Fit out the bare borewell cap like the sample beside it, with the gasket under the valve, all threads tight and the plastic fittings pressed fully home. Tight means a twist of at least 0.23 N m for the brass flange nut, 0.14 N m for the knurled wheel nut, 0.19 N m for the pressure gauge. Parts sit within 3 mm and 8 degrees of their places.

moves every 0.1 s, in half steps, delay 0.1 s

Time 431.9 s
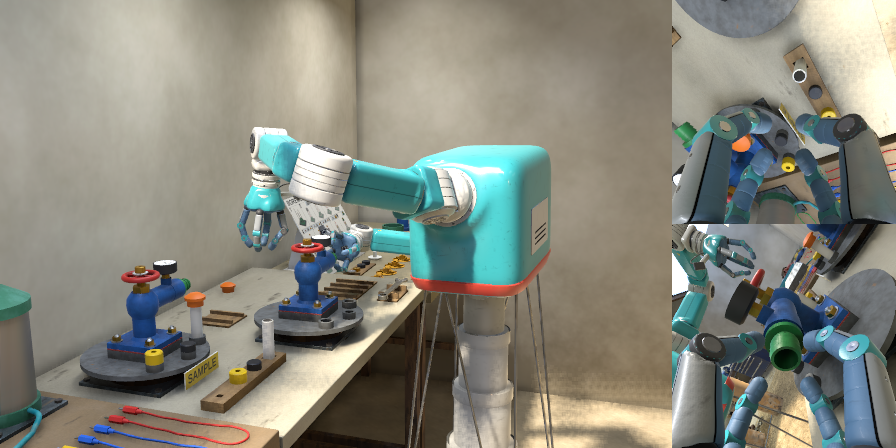C511 R497611727465502406525597493046t500470623i530500623m500530623r470500623e588617786 L459582631488599506598513487031t500522623i522500623m500477623r477500623e493536562

hold
hold
R517504512513500503500t500503499i496500499m500496499r504500499
R535510526529498507500t500511497i484500495m500484495r516500495
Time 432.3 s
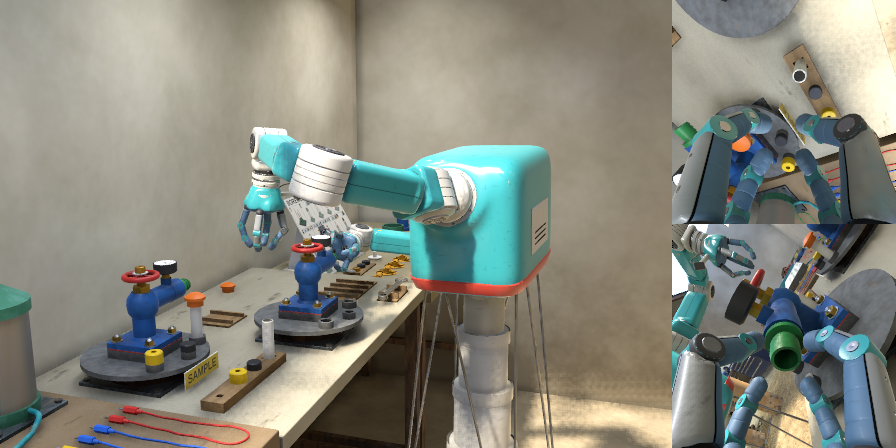C511 R498611727465503406524597494046t500470623i530500623m500530623r470500623e588617786 L459582631488599506598513487031t500522623i522500623m500477623r477500623e493536562

R551518541550494512500t500505499i493500498m500493498r507500498e537462557
R561522547570490515500t500512496i482500493m500482493r517500493e536442571
R564520548584482516500t500495502i507500503m500507503r493500503e526420578
R564520548591474516500i509500503e509410570
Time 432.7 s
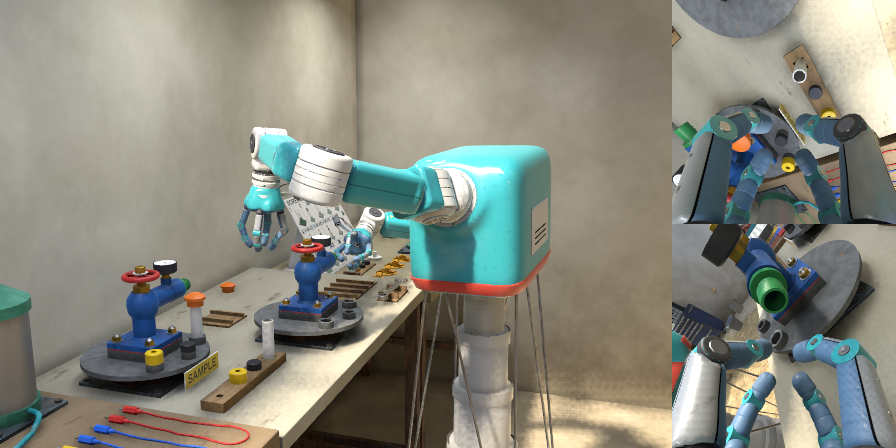C511 R509616736468538413514592536023t500480620i516500619m500516619r484500619e595609798 L459582631488599506598513487031t500522623i522500623m500477623r477500623e493536562

R561522547592466512500m500512504e493412555
R561524545593458508500e479420540
R561524545589454500500
R563526546583452494500
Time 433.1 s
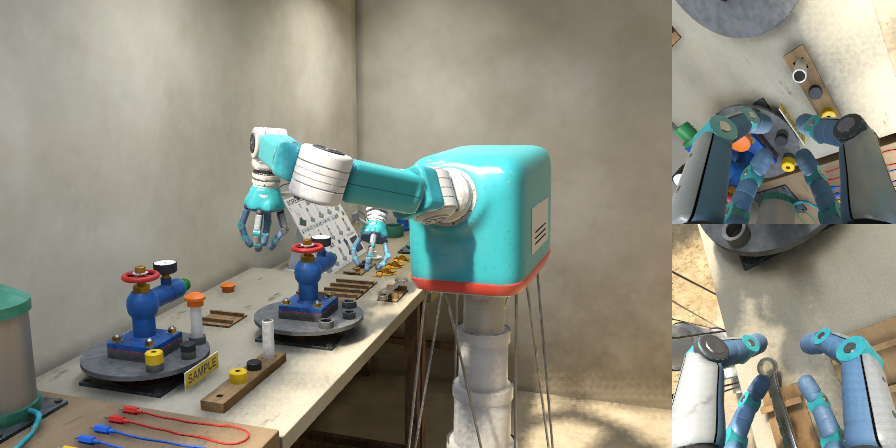C511 R522623747482585450490549587041t500473623i527500623m500527623r473500623e594590810 L459581631488599506598513487031t500522623i522500623m500477623r477500623e493536562

R564532548574452490500r499500500
R561534547561458487500
R549534537540472488500
R535532524521486493500
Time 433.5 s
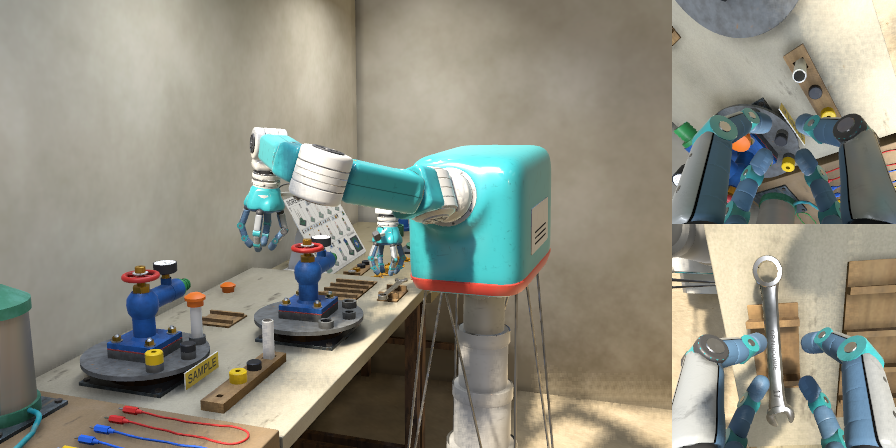C511 R536630759498600495462504592042t500472623i528500623m500527623r473500623e588581813 L459582631488599506598513487031t500522623i522500623m500477623r477500623e493536562

R519520512
hold
R500498498500500500500
R500496498
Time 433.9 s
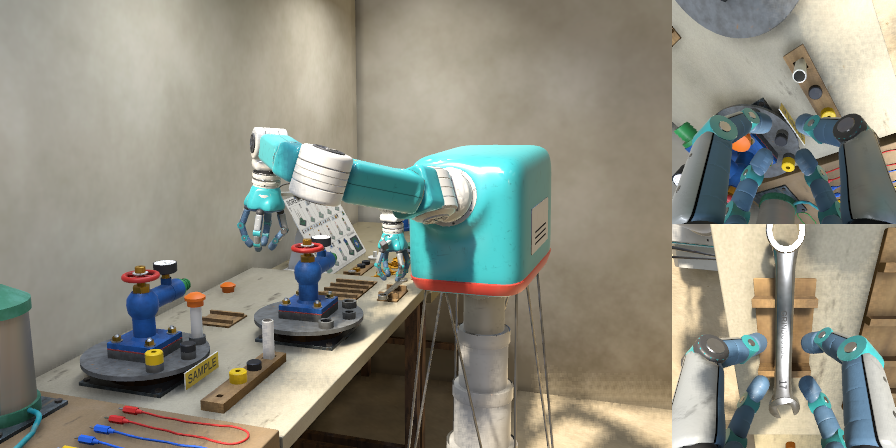C511 R539634761500600500459500591042t500472623i528500623m500527623r472500623e589581813 L459582631488599506598513487031t500522623i522500623m500477623r477500623e493536562

R500500500
R502518501
R504538501
R502538501
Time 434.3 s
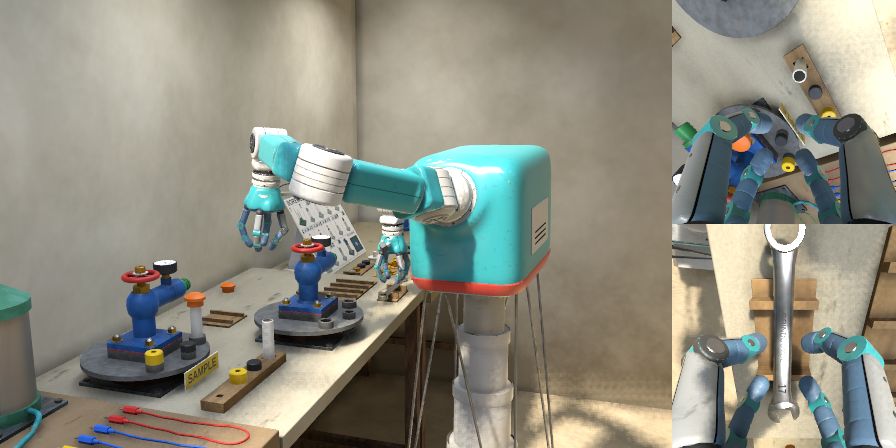C511 R539637761500600500458500591042t500472623i528500623m500528623r472500623e590582813 L459582631488599506598513487031t500522623i522500623m500477623r477500623e493536562

R502526501
hold
R502502500
hold
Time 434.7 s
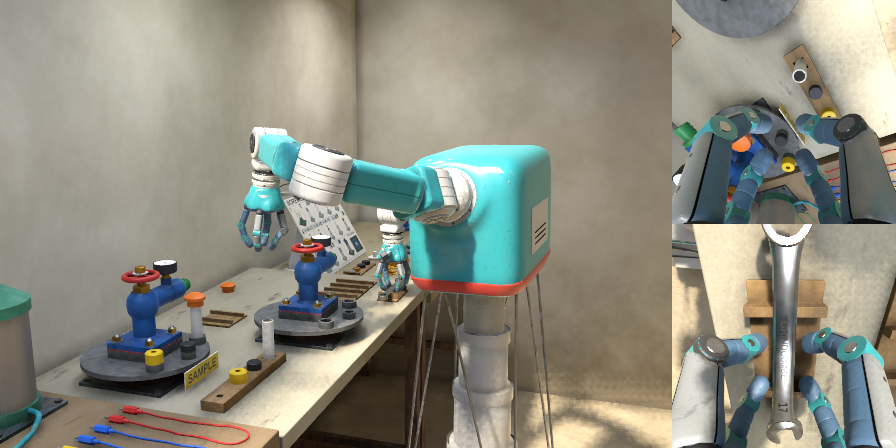C511 R539642762500600500458500591042t500472623i528500623m500528623r472500623e591585812 L459582631488599506598513487031t500522623i522500623m500477623r477500623e493536562

hold
Rt500505500i496500500m500496500r505500500
Rt500512500i488500500m500488500r512500500
Rt500513500r512500500
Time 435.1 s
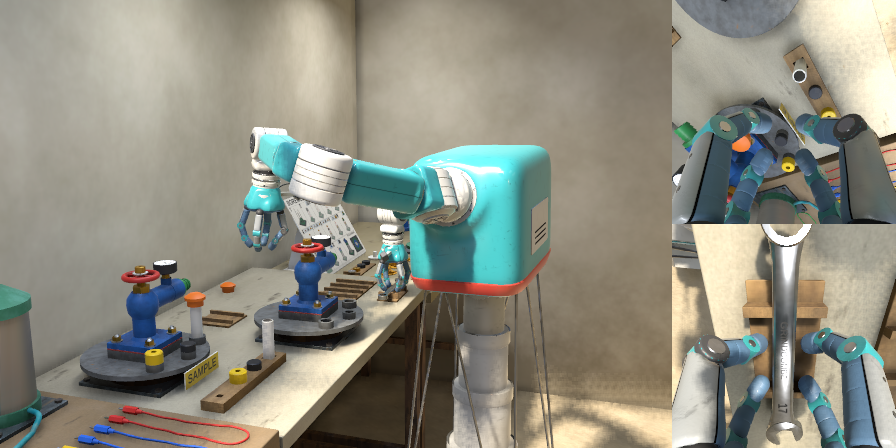C511 R539642762500600500459500591038t500475623i526500623m500526623r474500623e591585812 L459582631488599506598513487031t500522623i522500623m500477623r477500623e493536562

Rt500512500i488500500m500488500r513500500
Rt500507496i489500495m500489495r511500495
Rt500522484i468500477m500468477r532500477
Rt500534470i456500455m500456455r544500454
